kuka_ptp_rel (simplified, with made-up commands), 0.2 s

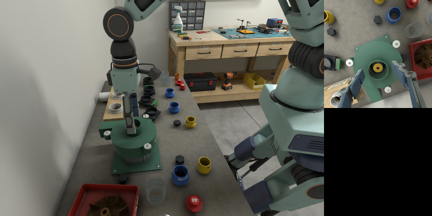R joints -13 35 5 92 -3 53 7, 542 154 165, 0 1 -100, -20 98 1, 76. Torso joints 377. Base. Camera 356 551 505, 18 -80 -57, -98 -21 -2

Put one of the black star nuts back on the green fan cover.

PTP_REL {A1 -3.48, A2 -5.20, A3 -3.08, A4 6.16, A5 2.18, A6 -0.73, A7 13.93}
GRIP(44.3)
